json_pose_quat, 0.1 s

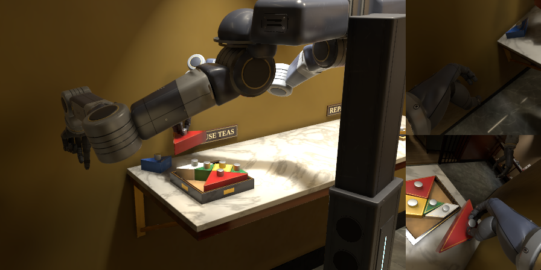R 574 -87 161, 0 -1 -100, -10 100 -1, 16, tips 15 31 124, 24 62 125, 6 61 126, -10 43 56, -22 41 51. L 579 309 159, 1 -1 -100, -91 41 -1, 37, tips 15 -20 124, 24 -73 125, 6 -72 125, -10 -41 66, -22 -39 59. Base. Camera -444 929 615, 64 -70 -31, -74 -67 -1
{"right": {"position": [0.574, -0.087, 0.161], "rotation": [0.001, -0.049, 0.999, -0.003], "gripper": 0.016, "thumb": [0.015, 0.031, 0.124], "index": [0.024, 0.062, 0.125], "middle": [0.006, 0.061, 0.126], "ring": [-0.010, 0.043, 0.056], "little": [-0.022, 0.041, 0.051]}, "left": {"position": [0.579, 0.309, 0.159], "rotation": [0.001, 0.542, -0.841, 0.008], "gripper": 0.037, "thumb": [0.015, -0.020, 0.124], "index": [0.024, -0.073, 0.125], "middle": [0.006, -0.072, 0.125], "ring": [-0.010, -0.041, 0.066], "little": [-0.022, -0.039, 0.059]}, "base": [0.000, 0.000, 0.000]}

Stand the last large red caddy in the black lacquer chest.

{"right": {"position": [0.574, -0.088, 0.161], "rotation": [0.001, -0.049, 0.999, -0.001], "gripper": 0.001, "thumb": [0.017, 0.052, 0.118], "index": [0.022, 0.051, 0.122], "middle": [0.006, 0.052, 0.122], "ring": [-0.010, 0.043, 0.055], "little": [-0.021, 0.041, 0.051]}, "left": {"position": [0.578, 0.308, 0.160], "rotation": [0.000, 0.542, -0.840, 0.007], "gripper": 0.038, "thumb": [0.015, -0.019, 0.124], "index": [0.024, -0.073, 0.126]}, "base": [0.003, 0.009, 0.001]}
